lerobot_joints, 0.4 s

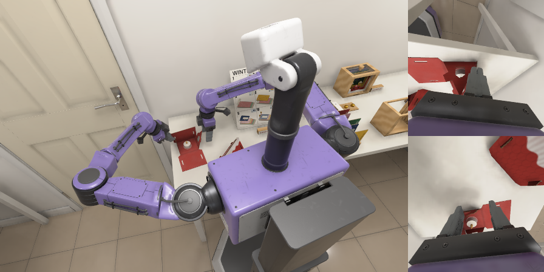R joints 109 10 74 91 -46 -85 15, 452 67 80, 1 11 -99, -100 8 0, 56. L joints 111 64 61 104 -47 -66 -49, 528 231 56, 16 -44 -89, 98 -7 21, 1. Torso joints 667. Base. Camera -210 245 829, 65 -16 -74, -35 -93 -11
{"right_j1.pos": 108.7, "right_j2.pos": 10.5, "right_j3.pos": 74.2, "right_j4.pos": 91.5, "right_j5.pos": -45.7, "right_j6.pos": -84.8, "right_j7.pos": 15.1, "right_grip.pos": 60, "left_j1.pos": 111.4, "left_j2.pos": 63.9, "left_j3.pos": 60.9, "left_j4.pos": 103.9, "left_j5.pos": -47.2, "left_j6.pos": -66.0, "left_j7.pos": -49.2, "left_grip.pos": 1, "t1.pos": 667.2, "forward.pos": 0.0, "left.pos": 0.0, "turn_left.pos": 0.0}

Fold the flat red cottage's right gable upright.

{"right_j1.pos": 99.1, "right_j2.pos": 21.6, "right_j3.pos": 79.2, "right_j4.pos": 100.8, "right_j5.pos": -60.8, "right_j6.pos": -64.5, "right_j7.pos": 8.0, "right_grip.pos": 60, "left_j1.pos": 111.1, "left_j2.pos": 63.6, "left_j3.pos": 60.9, "left_j4.pos": 103.6, "left_j5.pos": -47.0, "left_j6.pos": -65.9, "left_j7.pos": -49.4, "left_grip.pos": 0, "t1.pos": 667.0, "forward.pos": 0.0, "left.pos": 0.0, "turn_left.pos": 0.0}
